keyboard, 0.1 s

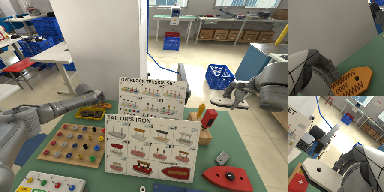R 404 410 438, 0 100 0, 14 0 99, 44, tips 14 20 134, 26 81 135, 7 81 136, -11 46 60. L -328 670 698, -1 100 0, -14 0 -99, 38, tips 14 -23 135, 25 -76 135, 7 -78 135, -11 -47 60. Base. Head 8 40. Camera 693, 0 65 76, 100 0 0

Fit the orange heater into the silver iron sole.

R> x14 L> r3 x15
